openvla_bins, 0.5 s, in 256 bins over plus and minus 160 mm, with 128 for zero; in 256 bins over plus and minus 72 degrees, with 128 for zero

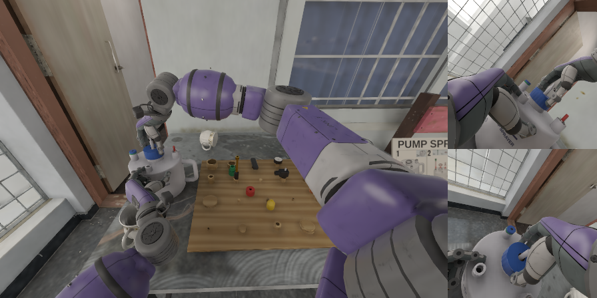R -242 -2 522, 0 86 50, -83 -28 48, 56, tips 13 9 124, 24 81 125, 6 81 125, -10 41 60. L -216 73 478, 7 -39 92, 98 22 2, 41, tips 15 -8 125, 15 -85 125, 6 -44 75, -10 -40 66. Base. Head -48 31. Camera 439, 0 -86 -51

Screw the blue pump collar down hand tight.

128 128 128 128 216 179 111 128 124 129 128 130 128 128 130 129 128 129 126 128 128 128 128 128 128 106 128 128 128 128 128 128 128 128 128 128 128 128 128 128 128 128 128
